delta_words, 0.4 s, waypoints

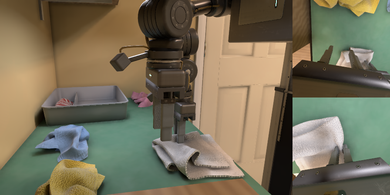R 101 277 611, 0 100 0, -27 0 96, 15. L 31 160 396, -1 100 0, -19 0 98, 51. Base. Camera 301, 0 24 97, 100 0 0

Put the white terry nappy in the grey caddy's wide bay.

R left 2 down 3 away 5 tipaway 0 close 7 L right 0 tipaway 0 B500500500
